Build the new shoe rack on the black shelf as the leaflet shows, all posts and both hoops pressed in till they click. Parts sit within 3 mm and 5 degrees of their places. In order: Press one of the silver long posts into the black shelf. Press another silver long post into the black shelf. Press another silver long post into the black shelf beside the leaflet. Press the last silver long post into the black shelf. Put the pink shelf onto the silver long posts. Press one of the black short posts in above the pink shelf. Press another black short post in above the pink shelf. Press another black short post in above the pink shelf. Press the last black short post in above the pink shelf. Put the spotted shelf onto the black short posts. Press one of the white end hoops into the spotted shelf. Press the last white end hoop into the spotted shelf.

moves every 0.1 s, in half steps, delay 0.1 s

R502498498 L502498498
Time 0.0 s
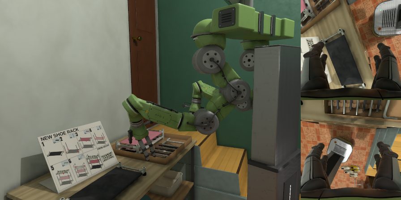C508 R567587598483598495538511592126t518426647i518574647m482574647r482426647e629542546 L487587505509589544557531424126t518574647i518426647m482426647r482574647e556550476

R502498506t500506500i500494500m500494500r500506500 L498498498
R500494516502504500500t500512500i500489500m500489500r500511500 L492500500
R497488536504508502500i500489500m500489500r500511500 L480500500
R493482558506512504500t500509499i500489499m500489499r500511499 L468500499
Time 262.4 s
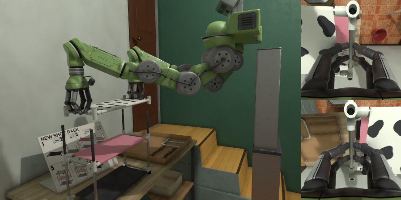C508 R480536567499600499449499414004t519492645i518512645m482512645r482492644e553500573 L426536476500600499449499414004t518510644i518490645m482490644r482510645e500497484

R504516504e498510502 L504512502e502508500
R504506504e494510502
hold
hold
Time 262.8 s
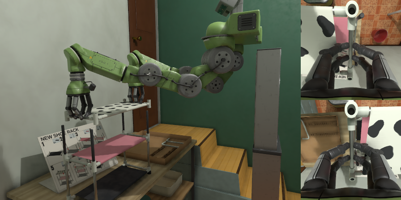C508 R480541567500600499449499414004t519492645i518512645m482512645r482492644e554503573 L426540477500600499449500414004t518510644i518490645m482490644r482510644e501499484

hold
R502498496 L500498494500500502500
R498498490 L496498488
R492500482 L492500478
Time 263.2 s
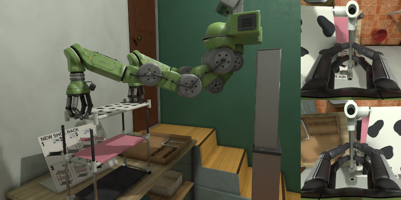C508 R480541567500600499449499414004t519492645i518512645m482512645r482492645e553503573 L426540476500600499449499414005t518510644i518490645m482489644r482510645e500499484

R488502476 L488500474
R492504480 L492504478502500502500
R498506488500500502500 L496506488
R504508498 L502508496
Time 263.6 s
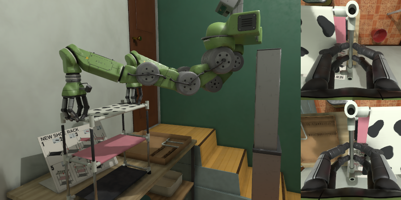C508 R477542562500600499449499414004t519492645i518512645m482512645r482492645e551503571 L423541472500600500449500414004t518510644i518490645m482489645r482510645e498498481

R506510502e500498500 L506506500
R506510504 L508508502t500472483m500544464
R506512504 L506510502
R506514502 L506514500
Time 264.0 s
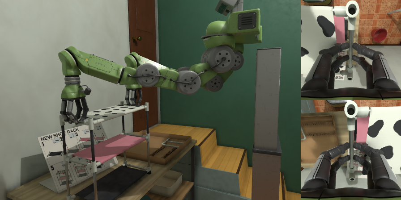C508 R476544562499600499449499414004t519492645i518512645m482512645r482492645e551504570 L423544471499600500449500414004t518510644i518490645m482490644r482510645e498500481

R504508502 L504510500
R504504502
hold
hold
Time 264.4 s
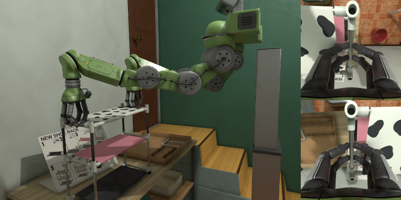C508 R476547561499600499449499414004t519492646i518512645m482512645r482492645e552506570 L422547471500600500449500414004t518510644i518490645m482490644r482510645e498502481

R506498502i500454461
hold
L504496500
R504502502 L504500500
R504506502 L504504500
R506512502 L506510500
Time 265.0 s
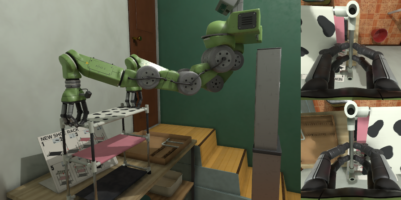C508 R476547561499600499449499414004t519492646i518512645m482512645r482492645e552506570 L422547471499600500449500414004t518510644i518490645m482490644r482510645e498502481

R506514504 L506512500
R504512504 L504510500
R504508502 L504506500
hold
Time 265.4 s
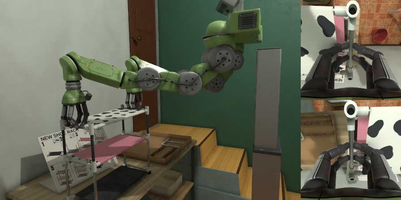C508 R477549562499600499449498414004t519492645i518512645m482512645r482492644e552508570 L423549471499600500449500414004t518510644i518490645m482490644r482510645e498503481

hold
hold
L504506500
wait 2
Rt500521489i500464477m500465479r500532480 Lt500480489i500533479m500534478r500469482
R504506504t500506498i500488496m500489496r500510496 Lt500494497i500511495m500511495r500490496
Rt500499500i500500501m500500501r500500501 Lt500501500i500500501m500500501r500500501
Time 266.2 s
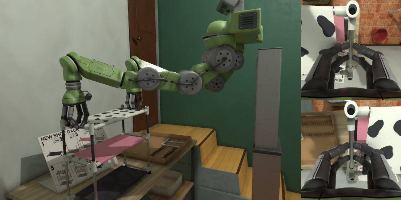C508 R477549561498600499449498414005t519491646i518512645m482512645r482491645e551508570 L423549471499600500449500414005t518511644i518490645m482489644r482510645e498503481

Rt500499500i500501500m500501500r500499500 Lt500501500i500499500m500499500r500501500
Rt500498499i500501499m500501499r500499499 Lt500501500i500499500m500499500r500501500
Rt500498499i500501499m500501499r500499499 Lt500502500i500499499m500499499r500501499
Rt500492500i500506500m500505500r500493500 Lt500503500i500497500m500498500r500503500
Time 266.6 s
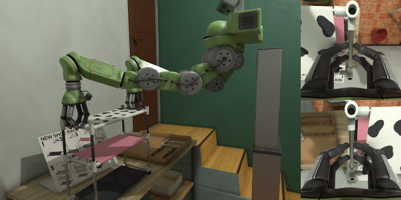C508 R477549562498600499449498414010t519489646i518515645m482515646r482489645e552508571 L423549471499600500449500414010t518513645i518487645m482487645r482513646e498503481

Rt500492501i500508501m500508501r500491501 Lt500503500i500497500m500498500r500503500
R504504500i500509501m500509501 Lt500501500m500498500r500502500
Ri500509501m500509501r500496501 Li500497500m500498500
Ri500509502m500508501 Lm500498500
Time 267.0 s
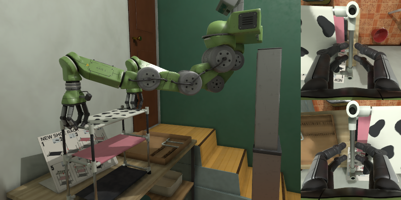C508 R477549562498600499449498414023t519481646i518520645m482520646r482481646e552508571 L423549471499600500449500414013t518516645i518486645m482486645r482515645e498503481

R504500498t500499500
Ri500507502 L506500504m500498500
R504498498m500505502
R504496498m500505502 L504500504
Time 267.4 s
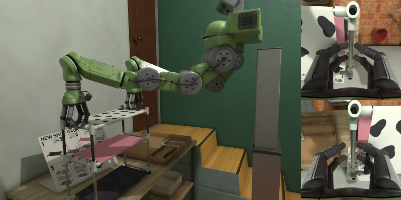C508 R477549562499600499449498414027t519480646i518523646m482523646r482480646e552508571 L423549471499600500449500414014t518515645i518486644m482486644r482515645e498503481

R504494498 L504498504i500497502m500497501
R504492498 L506494504
R504486498m500502500 L506488504
R504478498i500502501 L506480502m500499501
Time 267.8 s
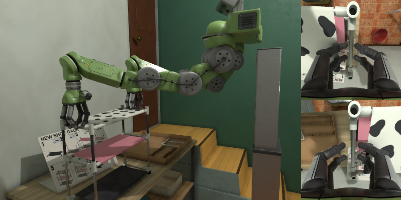C508 R477548562499600499449499414029t519480646i518525647m482525647r482480646e552508571 L423548471499600500449500414015t518515645i518484645m482484645r482515645e498503481

R504468500m500499500 L504466502i500499500r500501500
R506462500i500496499m500495499 L506458502t500502501i500499500m500499501r500503501
R506462500i500493499m500494499 L506460502t500503501i500498500m500498501r500504501
R506468502 L506470502t500504501
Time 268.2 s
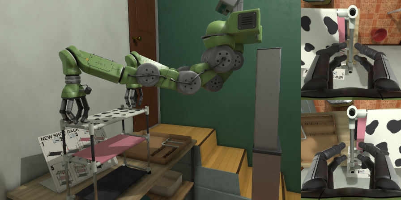C508 R477542562499600499449499414030t519480646i518526647m482524647r482480646e552503571 L423542471499600500449500414017t518516645i518483646m482482646r482517646e498499481

R504484502m500497500 L504482502t500503501i500498501
Ri500498500
R504498500 L504498500m500499500
Lr500501500
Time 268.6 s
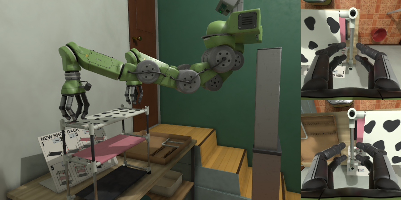C508 R477539562499600499449499414025t519480646i518521647m482520647r482480646e551500571 L423539471499600500449500414023t518520646i518480647m482481646r482519646e498496481

hold
hold
hold
L508496502
R506500502 L510496504
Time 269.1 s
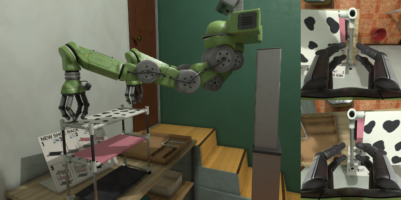C508 R477539562499600499449499414024t519480646i518520647m482520647r482480646e551500571 L423539471499600500449500414024t518520646i518480647m482480646r482520646e498496481

hold
R506498502 L508498502
hold
hold
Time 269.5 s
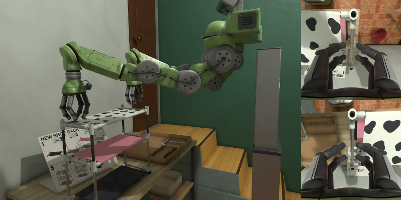C508 R477539562499600499449499414024t519480646i518520647m482520647r482480646e552500571 L423539471499600500449500414024t518520646i518480647m482480646r482520646e499496481

R506492502 L506492500
R504486504 L504482502
R504476510 L502466510500498502500
R504472520502500502500 L500454520500498504500t500498500i500502499m500502500r500498500
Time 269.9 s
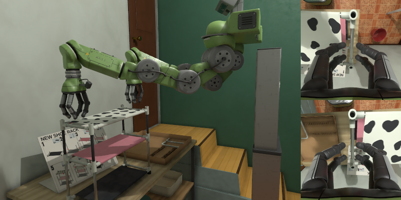C508 R477537563499600499449499414024t519480646i518520647m482520647r482480646e552499571 L423537472499600500450500414024t518520646i518480647m482480646r482520646e499495481

R501474542502500506500 L493442538500498508500t500495498i500508497m500506498r500494498
R501482564502502508500 L487436558502498510500t500499500i500502500m500501500r500499500
R501494586502502510500 L483434578502498514500t500495499i500508498m500507498r500493498
R500504598504502512500e509518542 L480438592502496516500t500490497i500514495m500514495r500486495
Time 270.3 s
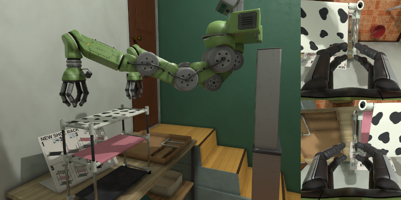C508 R476533572495600501449498414024t519480646i518520647m482520647r482480646e552497574 L420525480493600501451497413016t518517646i518484646m482484645r482517645e498488484

R502510604504502512500 L482448598504496516500t500501501i500497501m500498501r500502501
R506512604506502510500e508514526 L488458600506496516500e495496546
R512514604506502510500e504506522 L494470606508496514500e499508548
R516514602506502510500 L500480608508496512500
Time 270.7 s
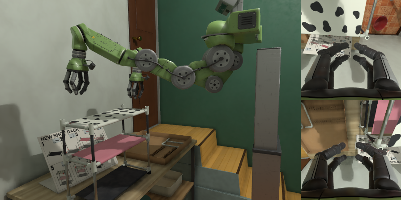C508 R476535594487599504448497415024t519480646i518520647m482520647r482480646e556501583 L416515501482598503454494411015t518516646i518485646m482485646r482516646e498484494

R520516604508502510500 L506486610508496512500t500501500
R526516604508502510500 L512492612510496512500
R530516603508502508500 L518498614510496510500
R534516601508502508500 L524504612510496508500
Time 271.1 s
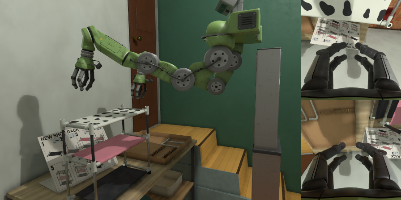C508 R480538616480598509447497415024t519480646i518520647m482520647r482480646e561507592 L416513525474596508457496410020t518518647i518482647m482482646r482518646e500487504

R538518597510504506500 L528506611512498508500
R542518595510504506500 L532512607512498506500
R546516595510504506500 L536516605512498504500
R550518593510502504500 L542520603512498504500
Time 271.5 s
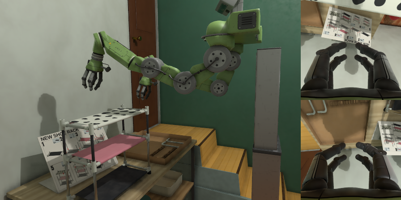C508 R488542637476596515445499416024t519480646i518520647m482520647r482480646e567513599 L422515548469594515460501409020t518518647i518482647m482482646r482518646e505492514

R554520591510504504500e514512518 L546524601512498504500e523540544
R558520587510504504500 L552528599512498502500
R563518583510504502500 L556534593510498500500
R565518581510504502500 L558536587510498498500
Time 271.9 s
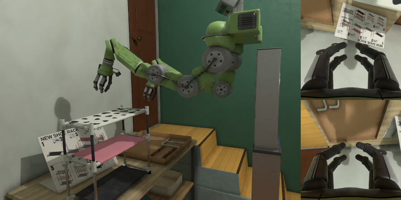C508 R499547656473594522443503418024t519480646i518520647m482520647r482480646e575518605 L431521569467592522461507408020t518518647i518482647m482482646r482518646e511500523

R569520579510504502500 L563540583510498498500
R571522573512504500500 L565546579510500496500
R575522569512506500500 L569550575508500494500
R577522567510506498500 L571552569506498494500
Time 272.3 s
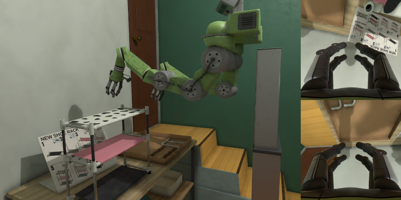C508 R513551673473592529441509420024t519480646i518520647m482520647r482480646e583524608 L444530588468591527462514408020t518518647i518482647m482482646r482518646e519508529

R581522563510504498500 L573554563506498494500
R583522559510504498500 L575560557506500494500
R585524555510506498500 L577562553504500492500
R587524552510506496500 L577564547502500492500
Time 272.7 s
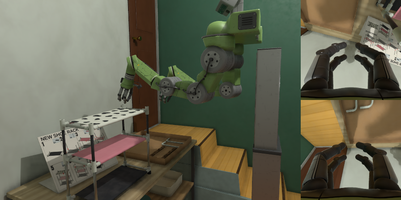C508 R530556687475590536439514422024t519480646i518520647m482520647r482480646e592530610 L460542601472591530464519409020t518518647i518482647m482482646r482518646e528516533

R589524548508506496500e532534505 L579566541502500490500e520518506
R591526544508506496500 L579570535500500490500
R593526538508506496500 L580572529498498492500
R595526534508506494500 L580574525498498490500
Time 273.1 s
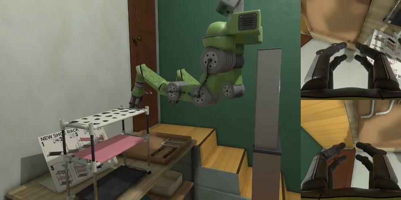C508 R549562697478588542436520426024t519480646i518520647m482520647r482480646e600536610 L476556610477593530466521408020t518518647i518482647m482482646r482518646e536522535

R595528530508506494500 L580576519496500490500
R596530524506506494500 L578578515496500490500
R600532518506508494500 L578580509494498490500
R600532516504508492500 L576580505492498490500
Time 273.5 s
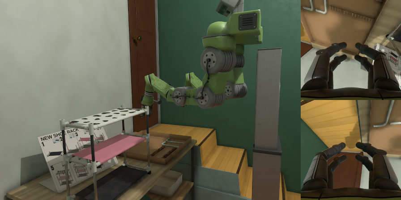C508 R570568704483587547434525429024t519480646i518520647m482520647r482480646e607541608 L493573615483595527469521407020t518518647i518482647m482482646r482518646e544530535

R598534512504506492500 L574584499490500490500
R598534506504506492500 L570586493488500490500
R598538498504508494500 L566588483486500490500
R598538494502508494500 L564588477484498490500
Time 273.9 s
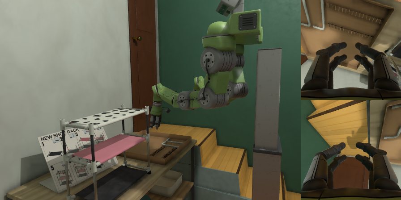C508 R591576706490586550432531433024t519480646i518520647m482520647r482480646e614545604 L508591614490598519471515406020t518518647i518482647m482482646r482518646e550535534

R594540490500508492500 L564588473482498490500
R592542486500508492500e518508474 L562588473482500490500
R582542483500506494500 L554580477484500492500
R570536483498506494500 L548570479488500492500
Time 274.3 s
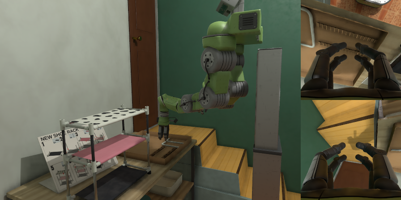C508 R610585704496586550430534437024t519480646i518520647m482520647r482480646e618548598 L522610609497600506472505404020t518518647i518482647m482482646r482518646e554539535

R548526487 L534548485492500494500
R530514491 L522528490494500496500
R514504494500502498500 L510512494
hold
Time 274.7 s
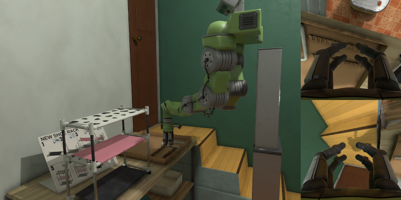C508 R620590702499587549429534438024t519480646i518520647m482520647r482480646e620550595 L528619607500600500472500404020t518518647i518482647m482482646r482518646e556541536

hold
hold
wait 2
R498498496 L498498496
L496498494
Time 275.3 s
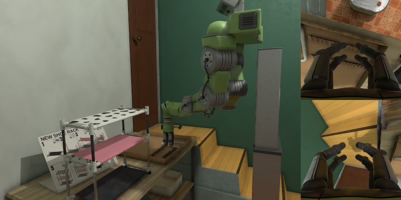C508 R620590702500587549429535438024t519480646i518520647m482520647r482480646e620550595 L528620606501600500472500404020t518518647i518482647m482482646r482518646e556541536

R498498496 L496500496
Le502522496
R500498496
hold
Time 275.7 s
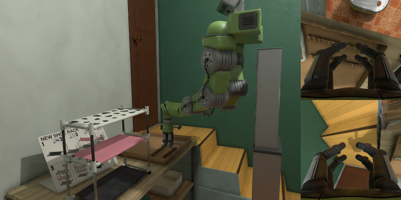C508 R619590702500587549429535438024t519480646i518520647m482520647r482480646e620550595 L527620606501600500472500404020t518518647i518482647m482482646r482518646e556542536

B501498499
B507491492
B515481482
L500500504e502510496 B524469471
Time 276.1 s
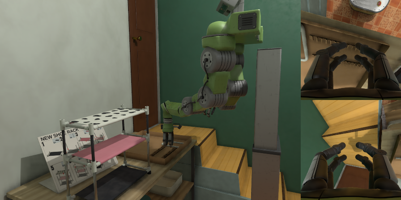C508 R622589703501587550428535440024t519480646i518520647m482520647r482480646e621550596 L528619609500600500471500404020t518518647i518482647m482482646r482518646e556543538

Re500498500 Le502512496 B530459462
B534452456
B536449453
B536450454
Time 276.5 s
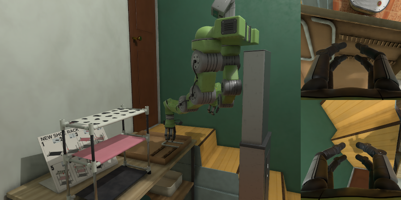C508 R638590724506587549422535448024t519480646i518520647m482520647r482480646e625550615 L535620641501600500460500408020t518518647i518482647m482482646r482518646e555544563

B533455458
B528463465
B521472473
B512483483
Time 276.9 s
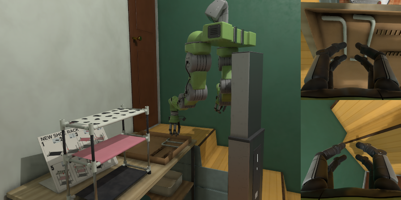C508 R659591743511587548416534457024t519480646i518520647m482520647r482480646e633550636 L547620672500600499450499413020t518518647i518482647m482482646r482518646e557545593

hold
hold
hold
hold
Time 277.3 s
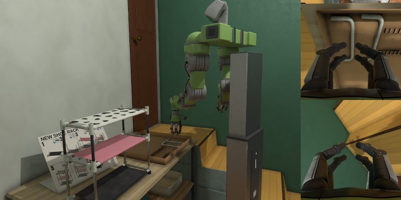C508 R663590744513587548416535459024t519480646i518520647m482520647r482480646e636550640 L549620676500600500448500414020t518518647i518482647m482482646r482518646e558545600

hold
hold
hold
hold
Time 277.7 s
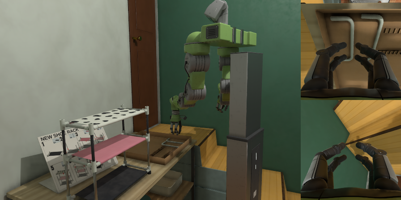C508 R663590745513587548416535459024t519480646i518520647m482520647r482480646e636550641 L549620676500600499448500414020t518518647i518482647m482482646r482518646e558544601

hold
hold
L496504494
L492514496
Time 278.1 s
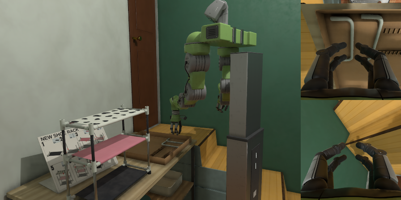C508 R663590744513587548416535459024t519480646i518520647m482520647r482480646e636550641 L549620676500600500448500414020t518518647i518482647m482482646r482518646e558545600

L490524496
L490530494
L494526494502498500500
L496518494
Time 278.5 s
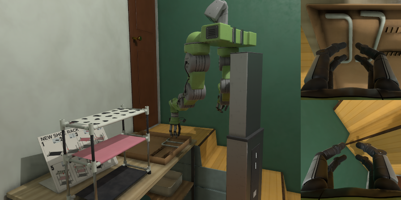C508 R663590745513587548416535459024t519480646i518520647m482520647r482480646e636550641 L547625675501600499448500414020t518518647i518482647m482482646r482518646e557546601

hold
hold
hold
hold
hold
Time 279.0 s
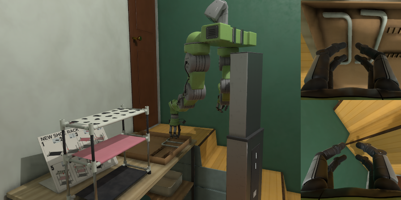C508 R663590744513587548416535459024t519480646i518520647m482520647r482480646e636550641 L547627675500600500449500414020t518518647i518482647m482482646r482518646e557546600

L502508500
L502520500
L502530500
L502536500500498502500
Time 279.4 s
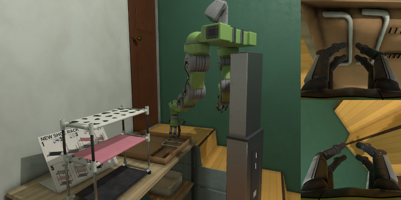C508 R663590744513587548416535459024t519480646i518520647m482520647r482480646e636550641 L547629675500600500449500414020t518518647i518482647m482482646r482518646e557546601

L502532500
L502526498
L500520498
L500518496
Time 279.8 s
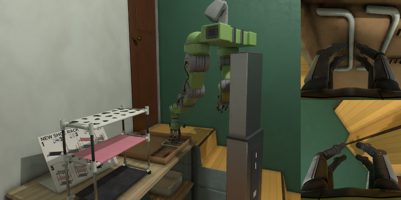C508 R663590744513587548416535459024t519480646i518520647m482520647r482480646e636550641 L547636676500600500450499413020t518518647i518482647m482482646r482518646e557547604

L500508498
hold
hold
hold
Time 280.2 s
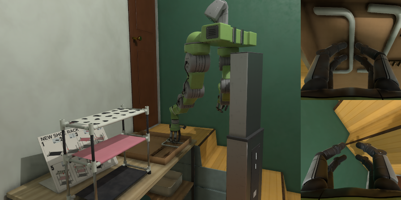C508 R663590744513587548416535459024t519480646i518520647m482520647r482480646e636550641 L547638676500600500450500413019t518518646i518483646m482482646r482518646e557547605

Lt500495500i500504500m500504500r500496500
hold
L500504494r500496500
Lt500495500i500504500m500504500r500496500
Lt500495500i500504500m500504500r500496500
